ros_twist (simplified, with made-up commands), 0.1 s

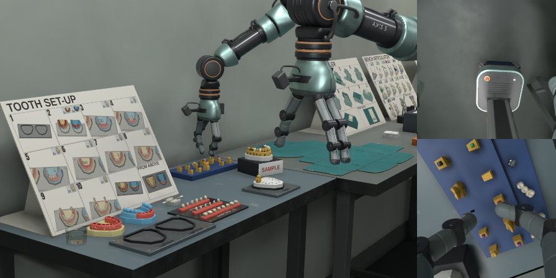R 258 -611 883, 0 1 -100, -10 -99 -1, 61, tips 0 -19 145, 12 17 146, -12 102 129. L 572 144 1061, 0 0 -100, 0 -100 0, 126, tips 0 75 145, 12 -74 147, -12 -74 147. Base. Camera 1363 995 1293, -56 -81 -19, -83 56 2

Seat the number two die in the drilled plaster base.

right_twist: {linear: {x: -0.002, y: -0.015, z: -0.012}, angular: {x: -0.01, y: -0.02, z: -0.20}}
right_gripper: {position: 0.061}
right_thumb: {thumb_x: 0.000, thumb_y: 0.000, thumb_z: 0.000}
right_index: {index_x: 0.000, index_y: 0.000, index_z: 0.000}
right_middle: {middle_x: 0.000, middle_y: 0.000, middle_z: 0.000}
left_twist: {linear: {x: 0.000, y: 0.000, z: 0.000}, angular: {x: 0.00, y: 0.00, z: 0.00}}
left_gripper: {position: 0.126}
left_thumb: {thumb_x: 0.000, thumb_y: 0.000, thumb_z: 0.000}
left_index: {index_x: 0.000, index_y: 0.000, index_z: 0.000}
left_middle: {middle_x: 0.000, middle_y: 0.000, middle_z: 0.000}
cmd_vel: {linear: {x: 0.000, y: 0.000}, angular: {z: 0.00}}
